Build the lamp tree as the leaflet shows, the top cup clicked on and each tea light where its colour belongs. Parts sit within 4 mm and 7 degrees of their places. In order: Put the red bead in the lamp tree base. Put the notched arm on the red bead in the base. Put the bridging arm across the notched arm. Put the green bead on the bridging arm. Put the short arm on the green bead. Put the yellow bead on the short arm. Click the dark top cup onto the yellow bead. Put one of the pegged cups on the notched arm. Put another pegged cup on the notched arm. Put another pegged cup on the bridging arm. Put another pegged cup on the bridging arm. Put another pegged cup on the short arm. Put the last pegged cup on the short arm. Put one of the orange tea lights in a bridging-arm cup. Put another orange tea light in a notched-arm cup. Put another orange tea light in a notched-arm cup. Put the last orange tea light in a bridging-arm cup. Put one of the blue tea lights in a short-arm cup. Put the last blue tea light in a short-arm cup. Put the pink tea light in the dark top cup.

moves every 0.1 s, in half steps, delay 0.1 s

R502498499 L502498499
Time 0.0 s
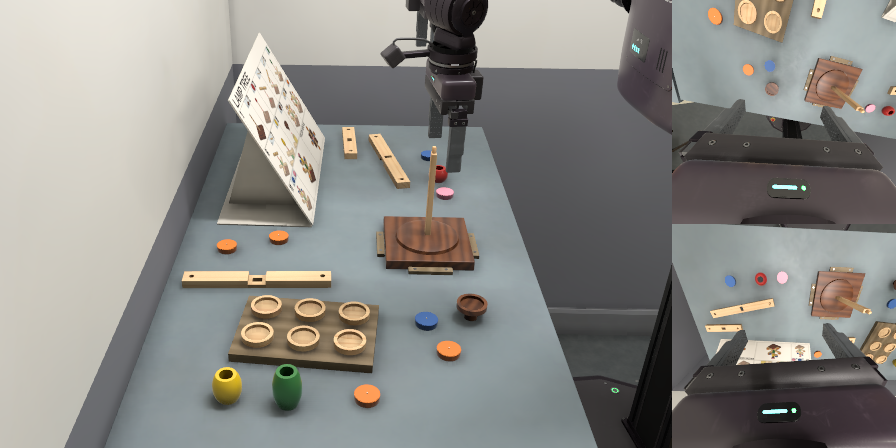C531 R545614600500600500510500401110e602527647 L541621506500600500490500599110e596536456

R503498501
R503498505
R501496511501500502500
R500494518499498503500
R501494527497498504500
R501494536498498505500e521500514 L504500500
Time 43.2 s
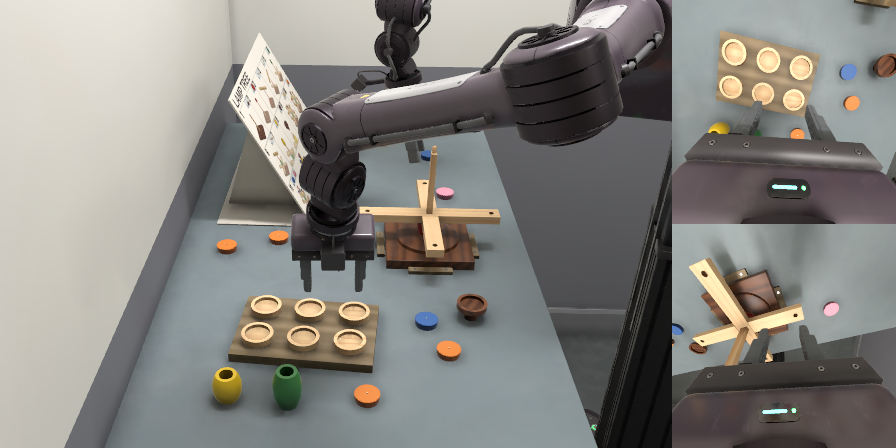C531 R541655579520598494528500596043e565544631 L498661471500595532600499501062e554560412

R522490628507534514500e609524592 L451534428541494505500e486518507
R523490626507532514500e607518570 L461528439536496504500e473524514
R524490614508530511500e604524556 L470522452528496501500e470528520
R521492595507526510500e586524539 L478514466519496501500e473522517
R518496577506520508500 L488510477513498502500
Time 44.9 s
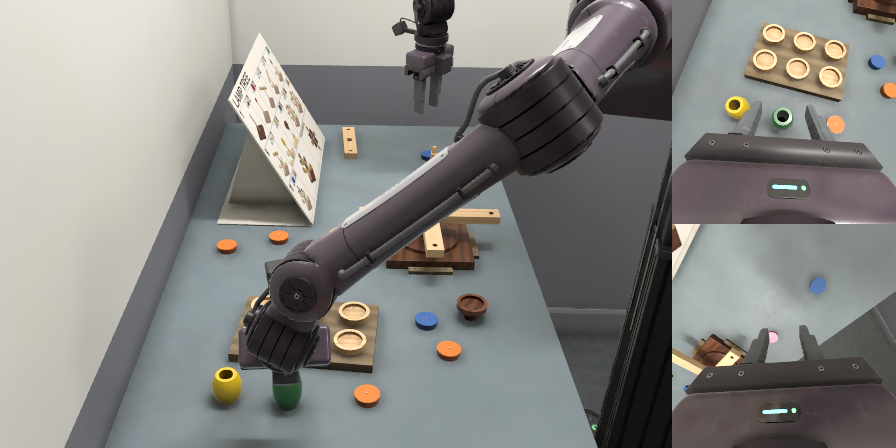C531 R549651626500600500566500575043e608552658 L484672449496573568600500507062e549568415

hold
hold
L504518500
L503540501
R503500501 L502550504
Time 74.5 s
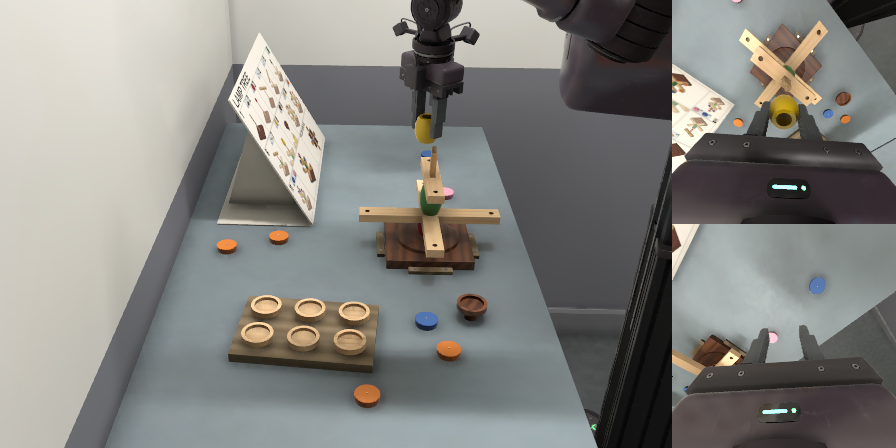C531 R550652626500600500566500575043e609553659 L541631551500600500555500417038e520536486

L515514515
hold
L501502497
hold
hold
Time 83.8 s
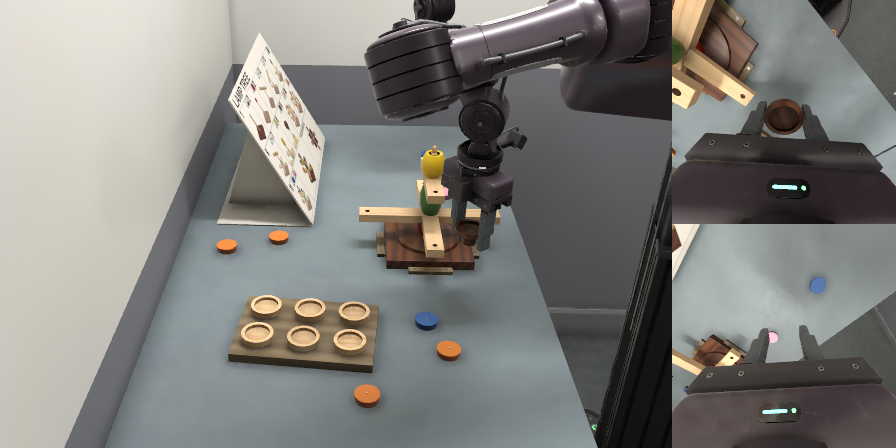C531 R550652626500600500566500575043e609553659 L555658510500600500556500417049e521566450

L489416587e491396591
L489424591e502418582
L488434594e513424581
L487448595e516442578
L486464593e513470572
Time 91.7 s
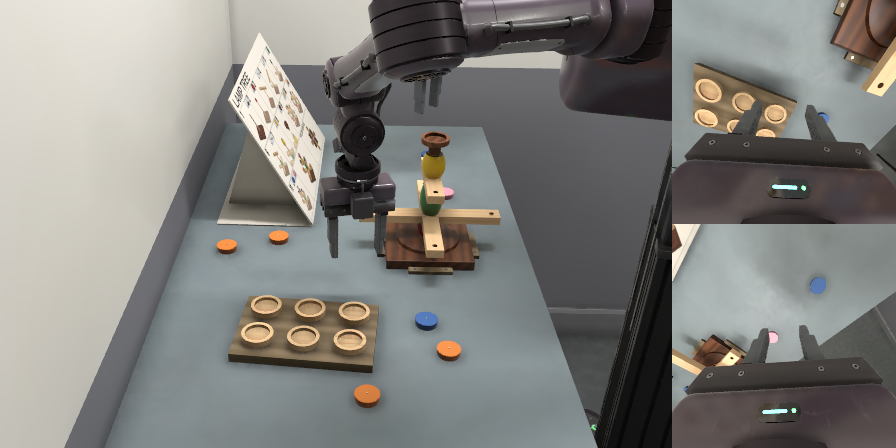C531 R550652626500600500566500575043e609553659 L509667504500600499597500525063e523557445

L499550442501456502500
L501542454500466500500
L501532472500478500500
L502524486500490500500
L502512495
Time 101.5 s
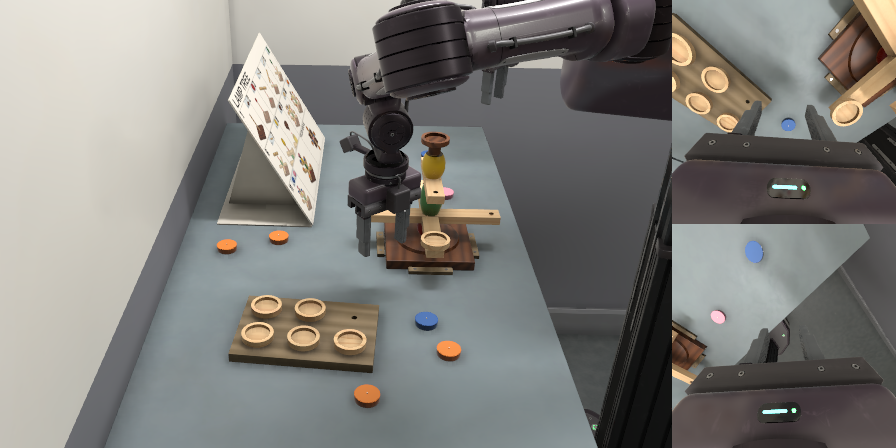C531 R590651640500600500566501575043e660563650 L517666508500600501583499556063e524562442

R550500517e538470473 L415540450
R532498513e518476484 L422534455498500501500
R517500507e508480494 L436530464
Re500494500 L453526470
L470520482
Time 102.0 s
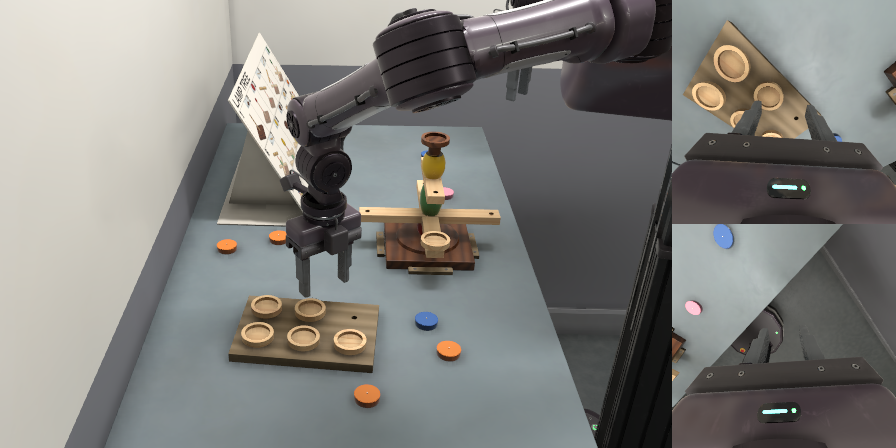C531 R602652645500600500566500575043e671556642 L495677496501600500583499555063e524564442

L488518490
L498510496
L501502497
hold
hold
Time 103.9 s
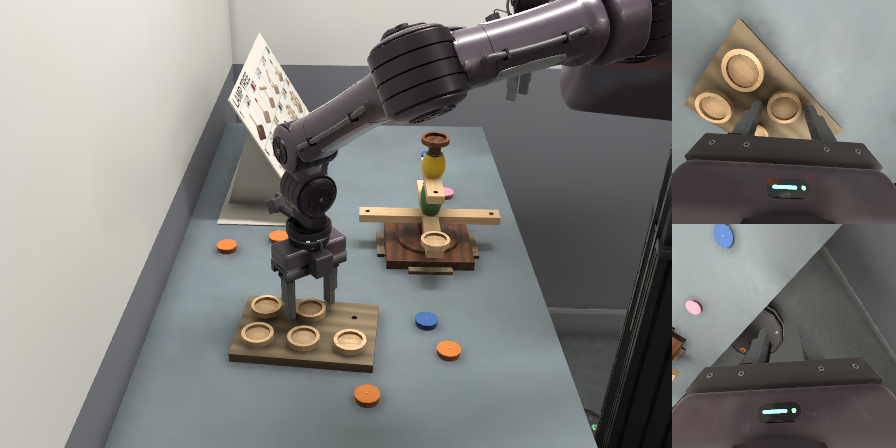C531 R602651644500600500566500575043e671556642 L491685493500600500583500555063e523569445

L503504496
hold
hold
hold
L502494499
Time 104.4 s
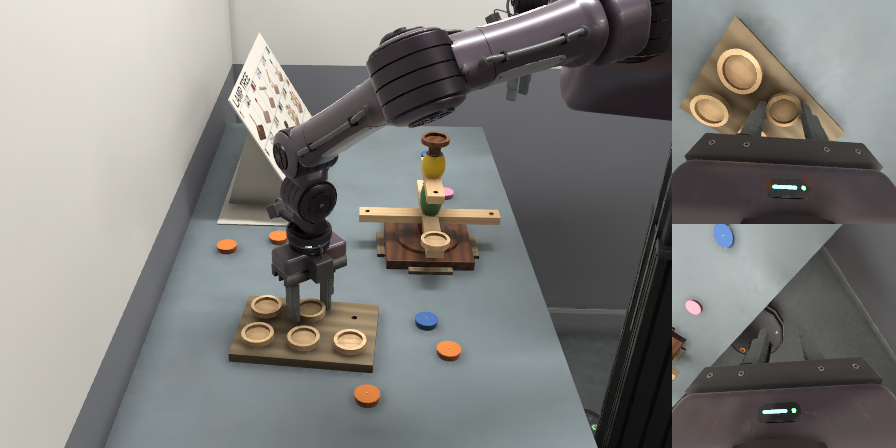C531 R602651644500600500566500575043e671556642 L491687493500600500583500555048e523570446

L500478500
L501456502
L502432521
L505420545e490464515
L506434576
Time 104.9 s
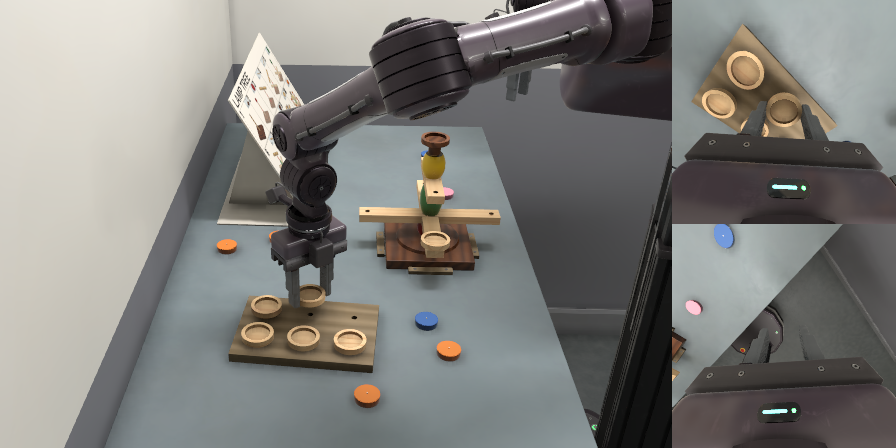C531 R602651644500600500566500575043e671556642 L491678495500600501583500555048e524566443

L508458602
R500500500 L514476617
L517486620e474504593
L526488615e479502597
L536488612
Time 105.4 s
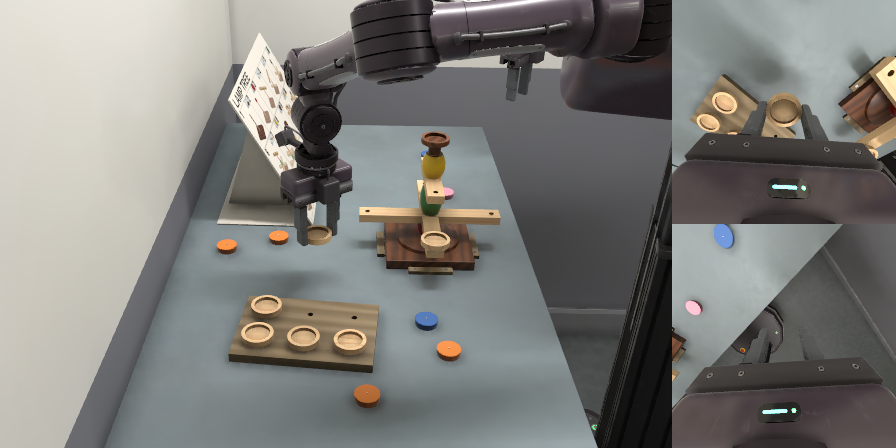C531 R602652644500600500566500575043e671556643 L494667523500600500583500556048e517563462

L548488608
L557490604
L565488599e504508586
L575488592e509504586
L583488585e514506578
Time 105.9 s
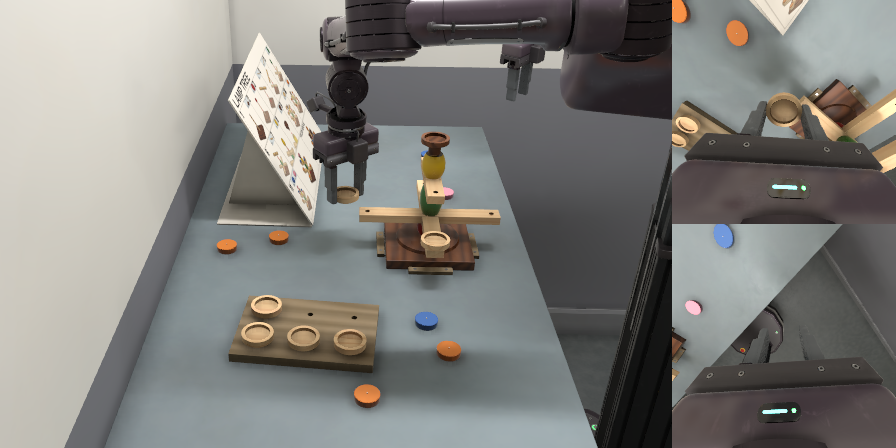C531 R602652644500600500566500575043e671556642 L507664553500600500583500556048e516565486

L588490578e518510581
L589494566
L583496558
L568506548
L553516536
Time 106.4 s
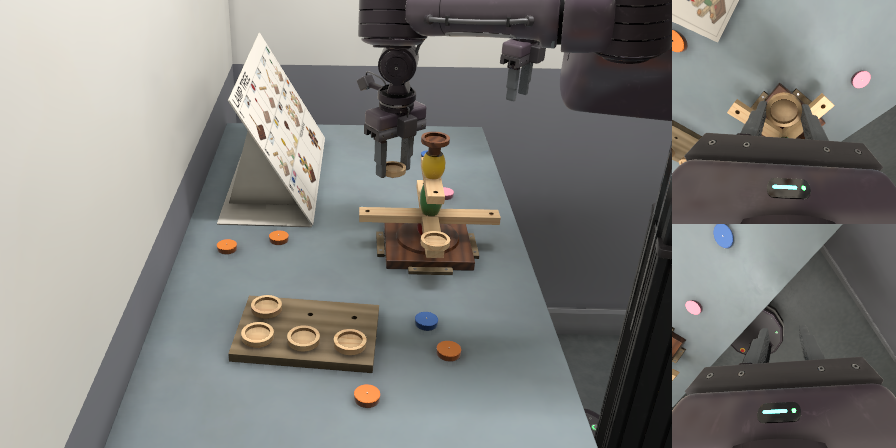C531 R602652644500600500566500575043e671556642 L531662574500600500583500555048e521568505

L531520520
L514520506
L504514500
hold
L501498497
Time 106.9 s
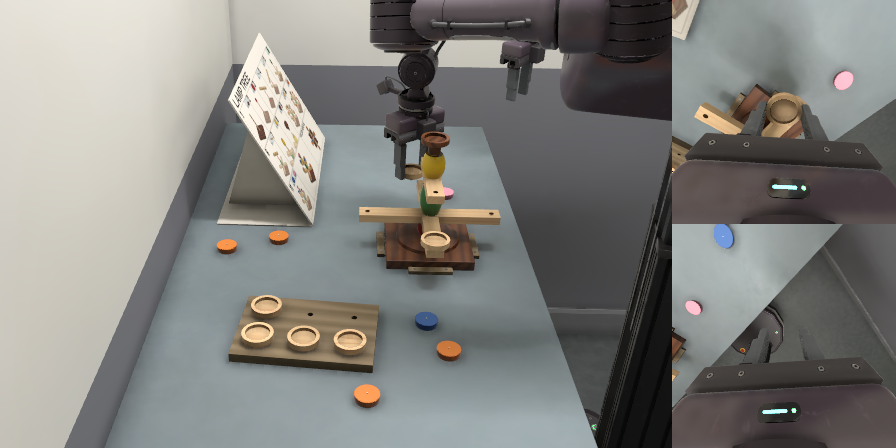C531 R602652644500600500566500575043e671556642 L538667579500600500583500556048e525572511

hold
hold
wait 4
L511500499
L520502499498500501500
L525504500
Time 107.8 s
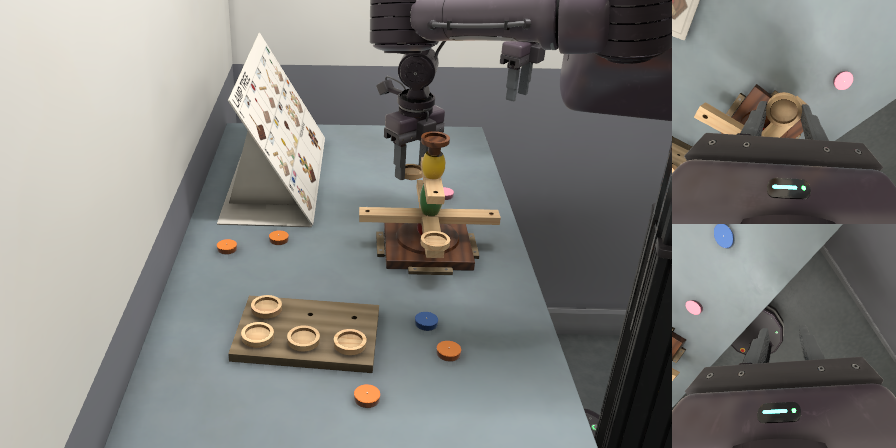C531 R602652644500600500566500575043e671556642 L539667579500600500583500556048e525572512

L523504501
L524502499
L521502498
L513504500
L505506497
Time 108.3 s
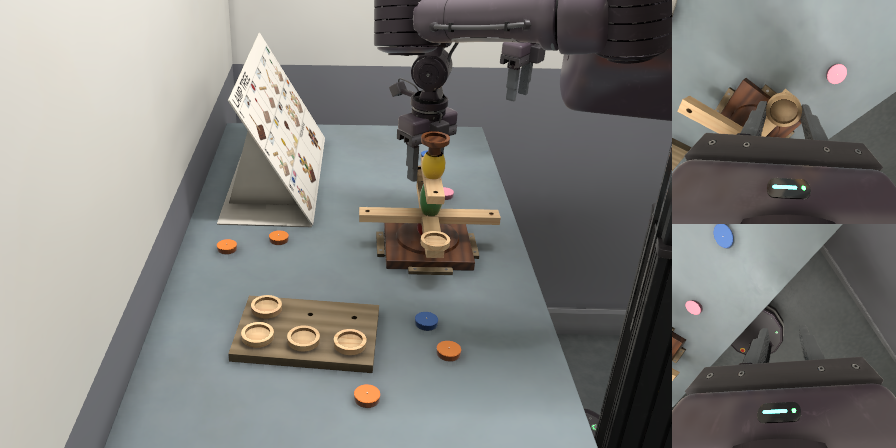C531 R602652644500600500566500575043e671556642 L545668580500600499583501555048e526573514

L501506497
L501506497
L501504497
L502502499
hold
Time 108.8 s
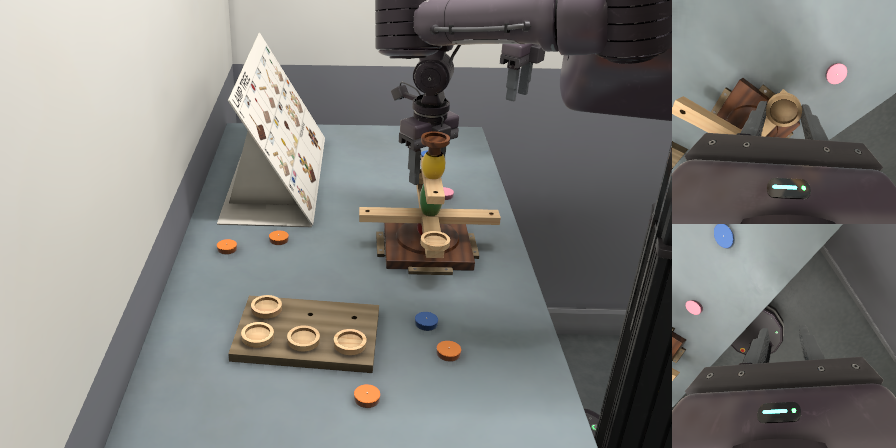C531 R602652644500600500566500575043e671556642 L545670580500600499583500555048e527574514

L501502497
hold
hold
hold
L503502496
L503506496500500500515e504496507
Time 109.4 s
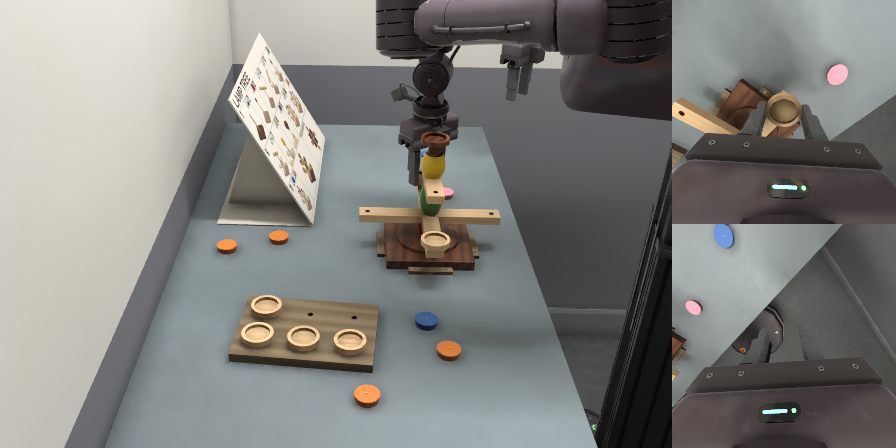C531 R602652644500600500566500575043e671556642 L545671580500600499583500555048e527575514

L503506496
hold
hold
hold
hold
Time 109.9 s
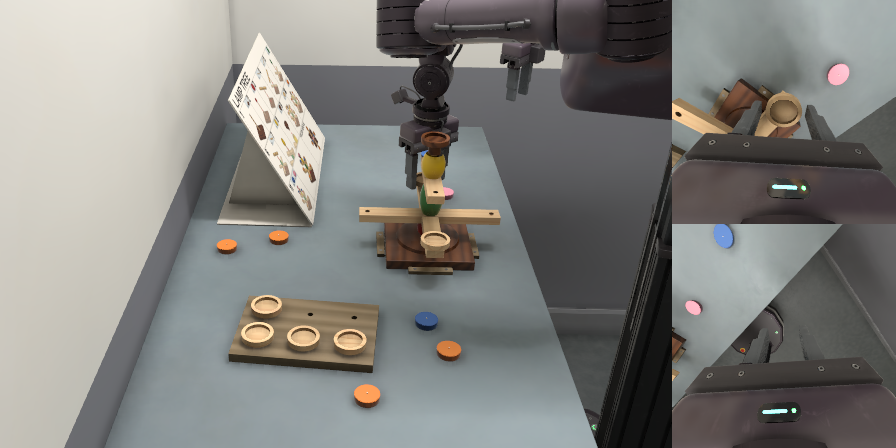C531 R602652644500600500566500575043e671556643 L546672580500600499583500555063e527574515

L501498497
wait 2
L501474497
L500448496
L493418490e486440491
L483398477e482396482
L467400454e482382462
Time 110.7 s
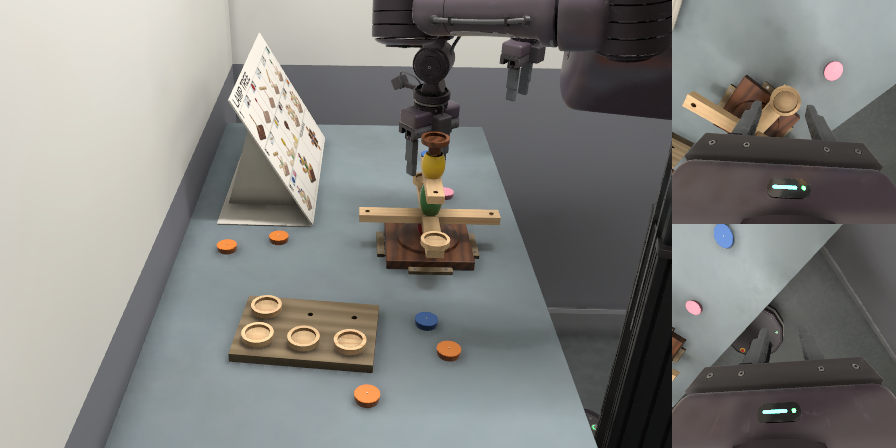C531 R602652644500600500566500575043e671556643 L545662579500600499583500555063e525567513

L448418430e477408431
L432450414
L423484405
L419512402
L420524404e488500412
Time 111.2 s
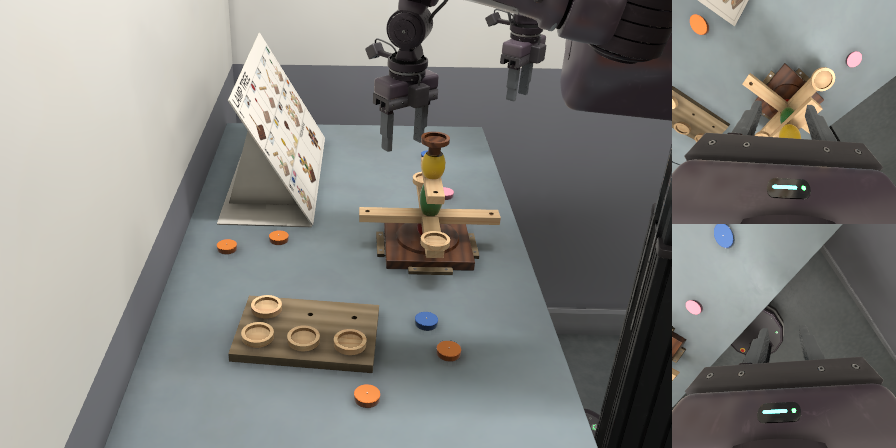C531 R602651644500600500566500575043e671556643 L529644561500600500583500556063e518548493

L426536406e493508422
L427542407e498512431
L427548407e501516432
L426548410e502520440
L428550409e504522448
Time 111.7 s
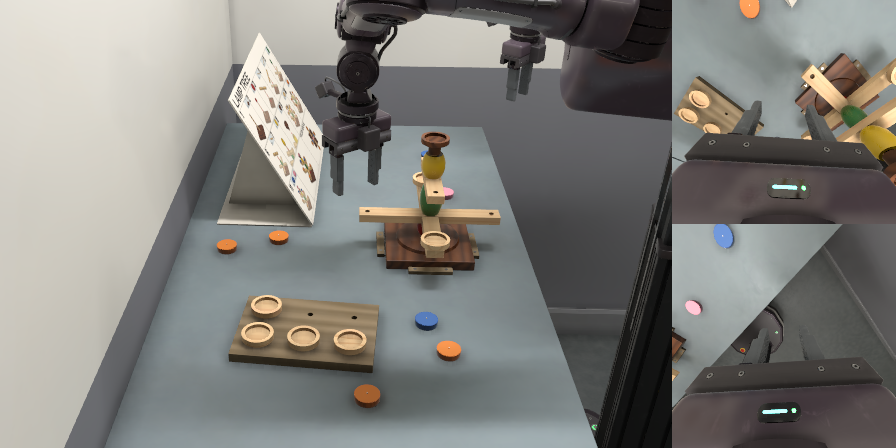C531 R602652644500600500566500575043e671556642 L507654536500600499583500555063e516550471

L428552409e505520454
L426552410e506520463
L429550411
L433548415e504538473
L437544422
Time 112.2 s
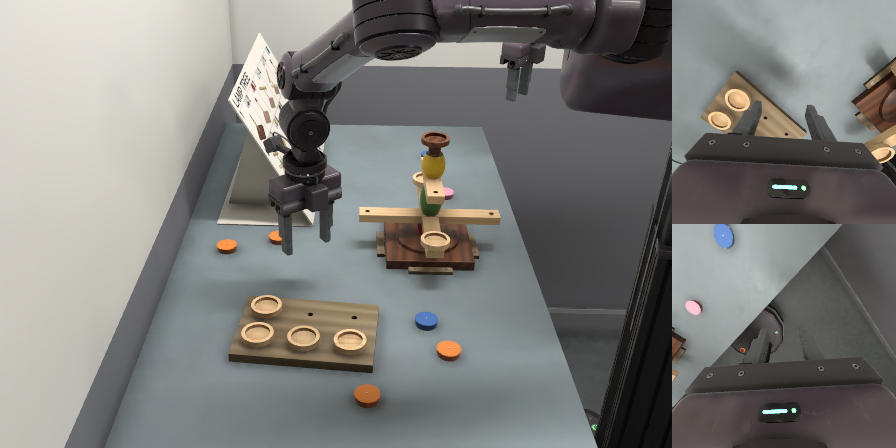C531 R602652644500600500566500575043e671556642 L487669511500600499583500555063e518556459

L447538433
L460530449
L476526467e504532498
L489520483501500502500
L498512492
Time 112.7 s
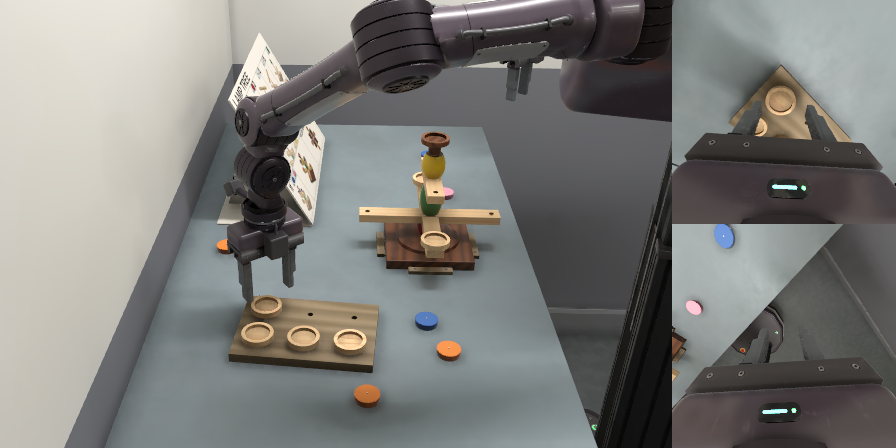C531 R602651644500600500566500575043e671556642 L473679496500600499583500555063e519565456

hold
hold
hold
hold
L500512500
L500526500
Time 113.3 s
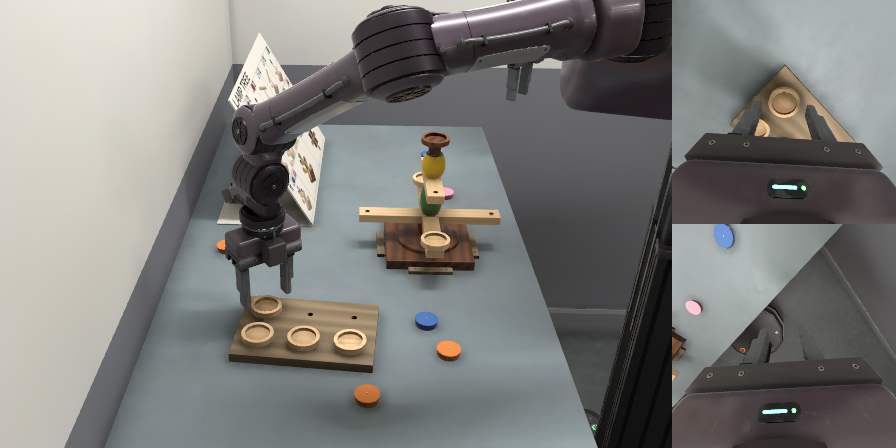C531 R602651644500600500566500575043e671556642 L473681495500600500583500555063e519567456

L502528499
L502520499500500500475
L502510499
hold
hold
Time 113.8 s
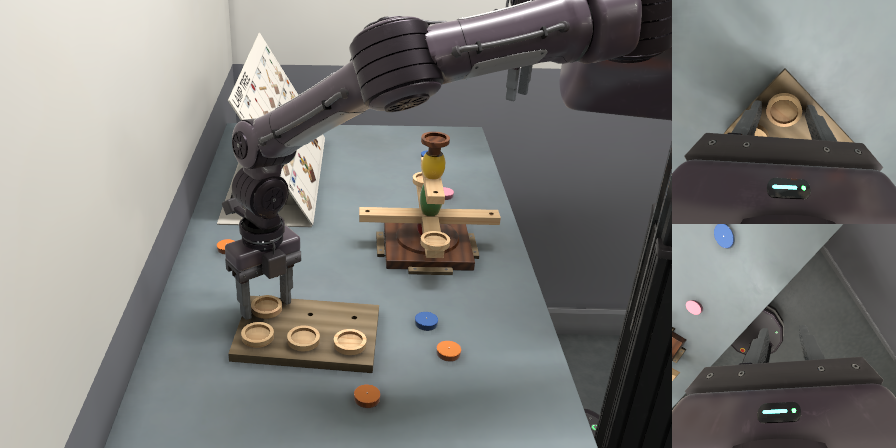C531 R602651644500600500566500575043e671556642 L473687496500600500583500555057e519570458

hold
hold
L501496497
L502478499
L508460507
L527454538502504499500
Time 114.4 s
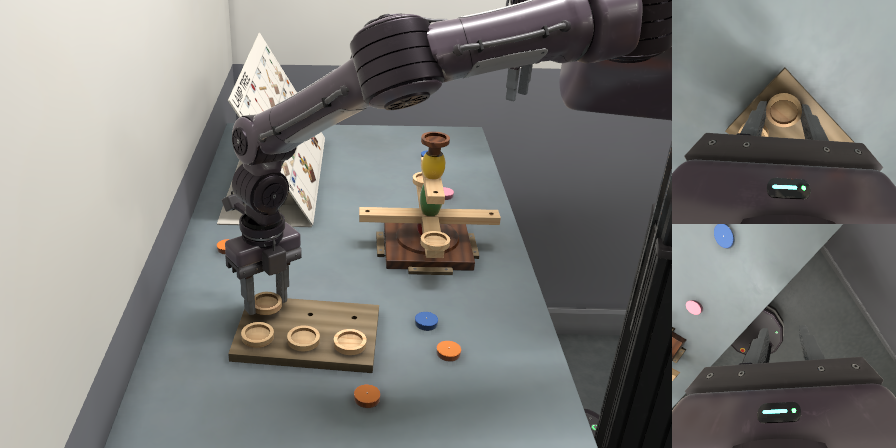C531 R602651644500600500566500575043e671556642 L473684496500600500583500555048e519569458

L546456571502508499500e494472514
L558460589500512500500
L562466596498514501500
L565472602500512500500
L565474602501512497500
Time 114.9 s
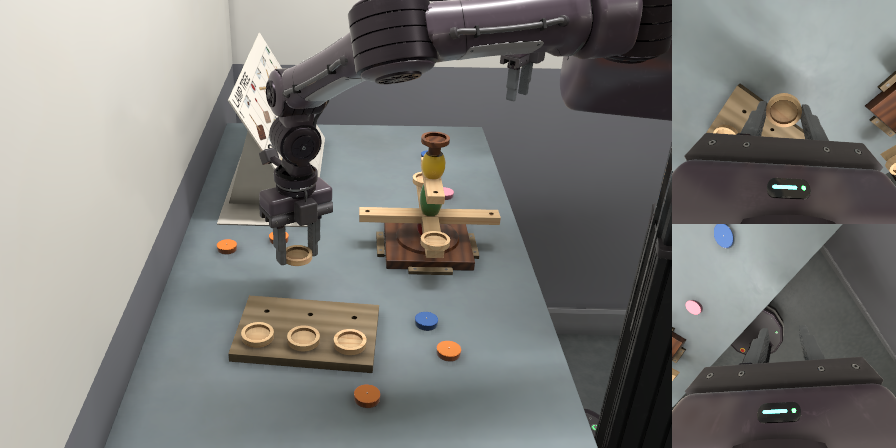C531 R602652644500600500566500575043e671556642 L486673517499600500588501547048e517563461

L565478599499512498500e492496567
L564478597500512500500e494494571
L562480592500512500500e496498574
L555482584502512499500e499500571
L546484571502510499500
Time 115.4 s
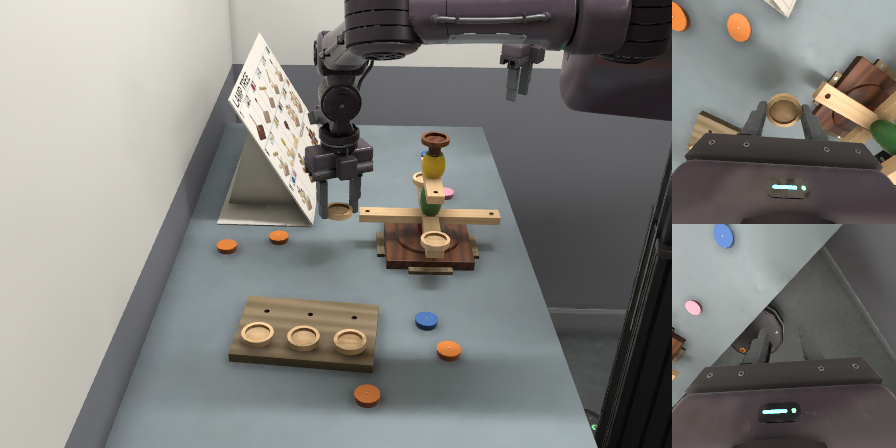C531 R602652644500600500566500575043e671556642 L504667544500600499593500537048e515562479

L538492555502506499500
L526502536500504500500
L515504519501504502500
L506504508
hold
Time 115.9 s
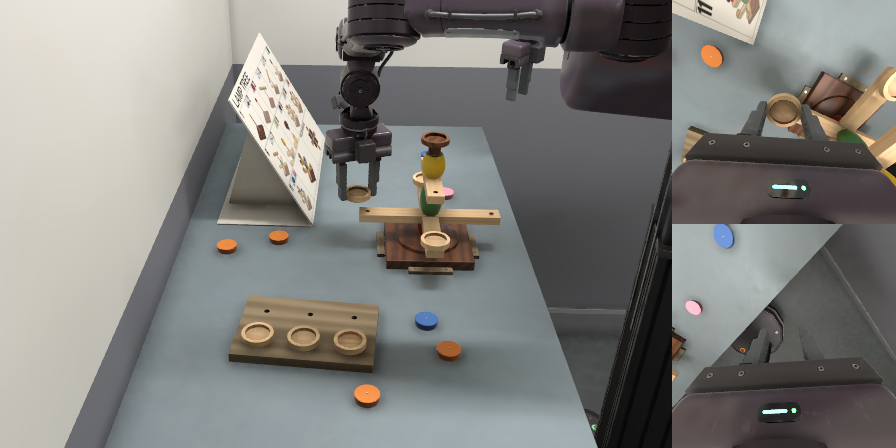C531 R602652644500600500566500575043e671556642 L511667556500600500595500532048e517563490

hold
hold
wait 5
L507500492
L514502488499500498500
L518502486
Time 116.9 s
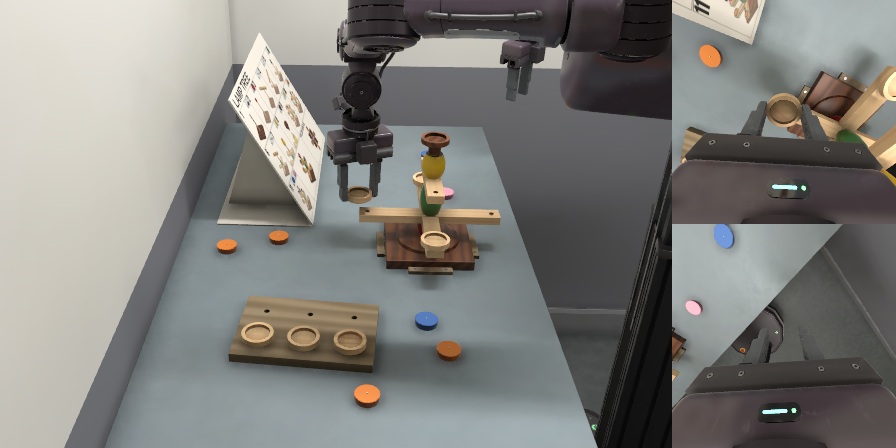C531 R602652644500600500566500575043e671556642 L512667555500600500595500532048e517564490

L516502487
L515502485498500501500
L516504487497500499500
L509506491
L503506496
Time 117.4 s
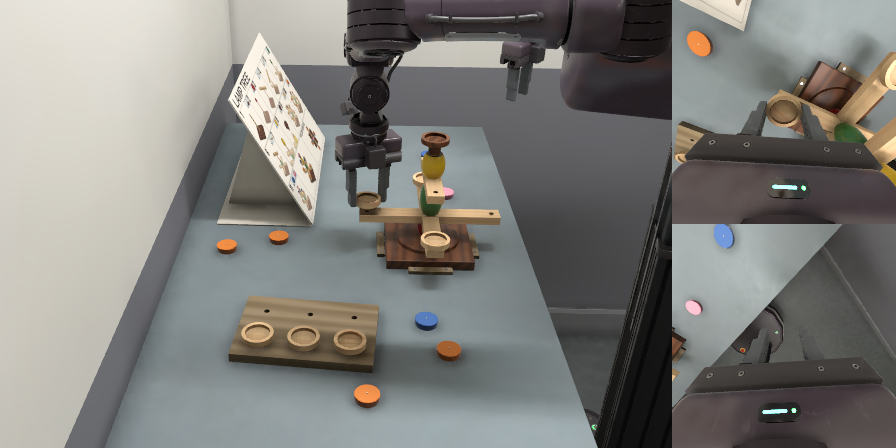C531 R602651644500600500566500575043e671556642 L516668552501600498595500532048e516564488

L501506497
L504506498
L501502497
L499500498
L499502498
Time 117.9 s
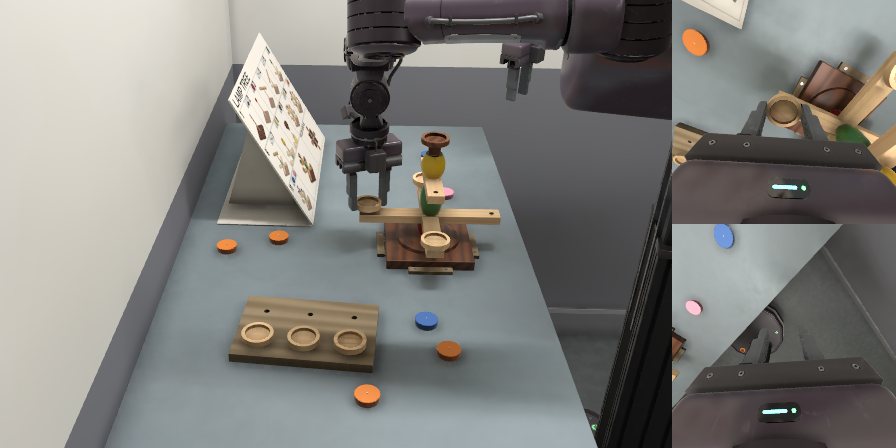C531 R602652644500600500566500575043e671556642 L516670552501600498595500532048e516565488

hold
L503500496
hold
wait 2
L502504499
L502510499501500502515
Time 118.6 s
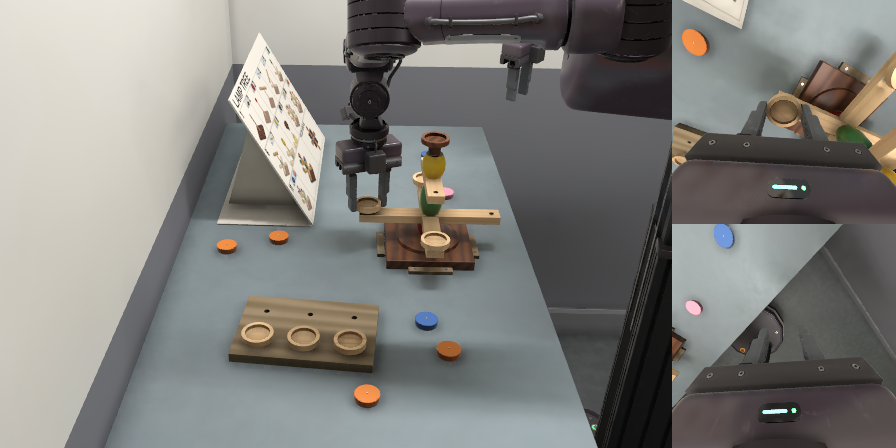C531 R602652644500600500566500575043e671556642 L516670552501600498595500532048e516566488

hold
hold
hold
hold
hold
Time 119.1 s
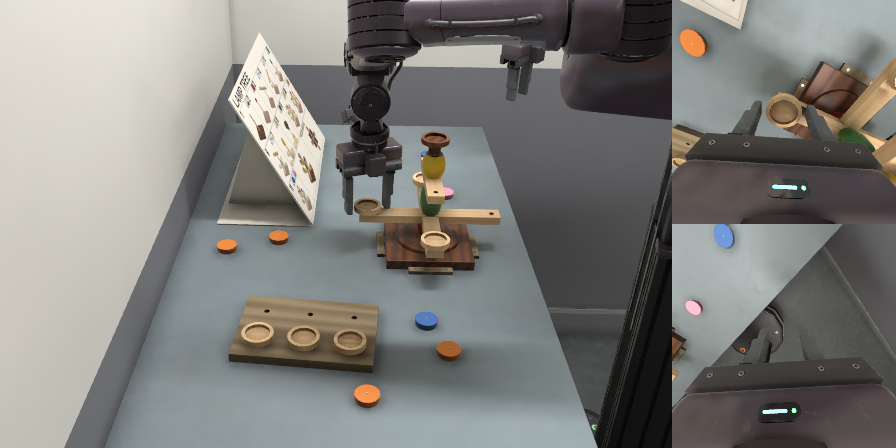C531 R602652644500600500566500575043e671556642 L516672552500600499595500532063e517567488

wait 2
L501478497
L500456491
L497448461502496499500e494464458
Re495504503 L495454426502492499500
L491476396500490500500e500478405
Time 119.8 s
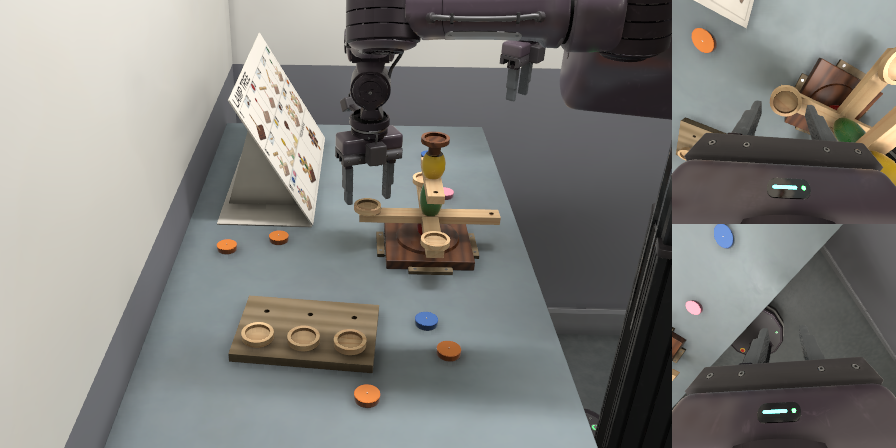C531 R602652645500600500566500575043e671555643 L515664549500600499594500533063e516562483

L488500382500490500500e509488401
L487514380500490500500
L491526383500488500500
L492530385500488500500
L489534384500490500500e535506412
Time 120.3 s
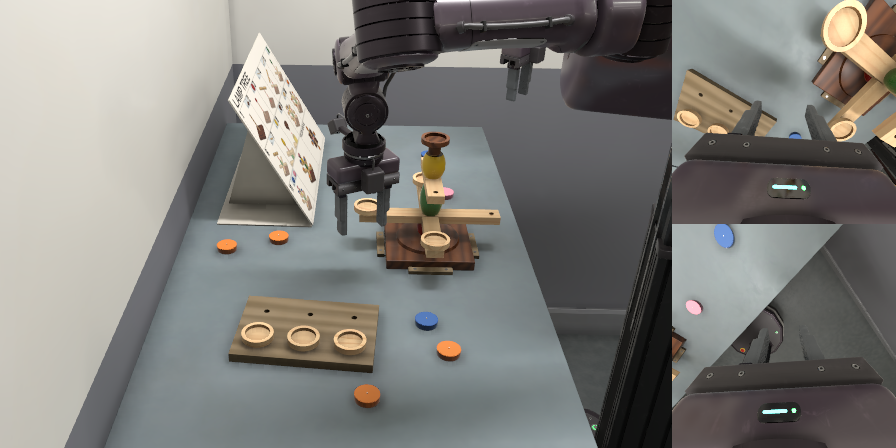C531 R602651644500600500566500575043e670555643 L512665519500600500591500542063e519559455

L488534382500490500500e541502420
L490534386500490500500e549516418
Re498506501 L491532392501490502500e554522427
L491530401501490502500e548516441
L493526418500492500500
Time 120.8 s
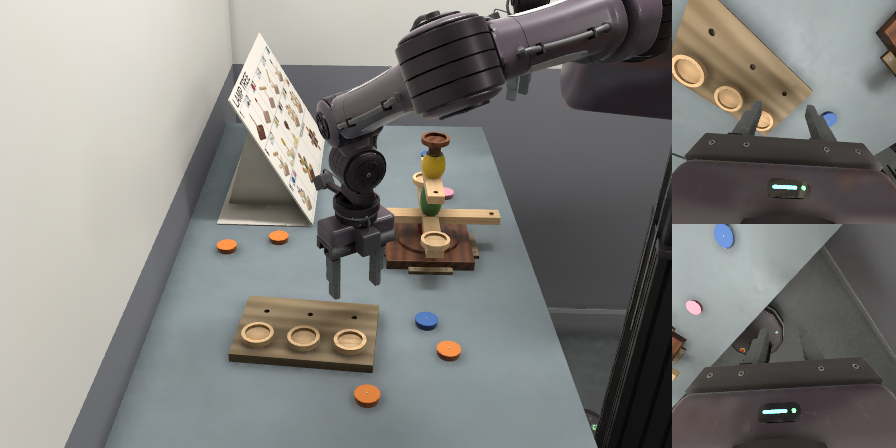C531 R602651644500600500566500575043e671555643 L508674488500600500586500551063e531563431

L494522437500494500500
L497520461
L499518480498498501500
L501510493
hold
